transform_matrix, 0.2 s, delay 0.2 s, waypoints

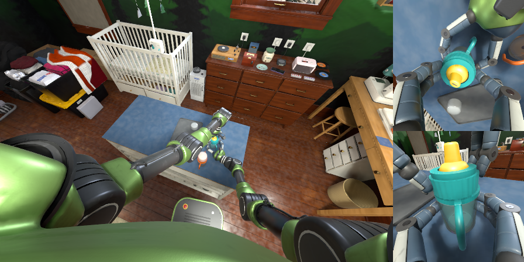R 588 -24 50, 88 43 -18, 44 -90 0, 57, tips 0 -38 145, 12 36 146, -12 37 146. L 588 -21 107, 8 -6 -100, -79 60 -10, 56, tips 0 37 144, 12 -37 147, -12 -36 146. Base. Camera 103 12 944, 53 11 -84, 19 -98 0
right matrix: 0.161 0.441 0.883 0.588 0.076 -0.897 0.435 -0.024 0.984 -0.003 -0.178 0.050; gripper: 0.057; thumb: 0.000 -0.038 0.145; index: 0.012 0.036 0.146; middle: -0.012 0.037 0.146
left matrix: -0.607 -0.791 0.076 0.588 -0.795 0.604 -0.057 -0.021 0.000 -0.095 -0.995 0.107; gripper: 0.056; thumb: 0.000 0.037 0.144; index: 0.012 -0.037 0.147; middle: -0.012 -0.036 0.146
base: 0.000 0.000 0.000

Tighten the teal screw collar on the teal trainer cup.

right matrix: 0.157 0.462 0.873 0.587 0.082 -0.887 0.454 -0.024 0.984 0.000 -0.177 0.050; gripper: 0.043; thumb: 0.000 -0.008 0.136; index: 0.012 0.011 0.141; middle: -0.012 0.011 0.141
left matrix: -0.608 -0.790 0.076 0.589 -0.794 0.605 -0.057 -0.021 -0.001 -0.095 -0.995 0.109; gripper: 0.044; thumb: 0.000 0.038 0.144; index: 0.012 -0.038 0.147; middle: -0.012 -0.037 0.146
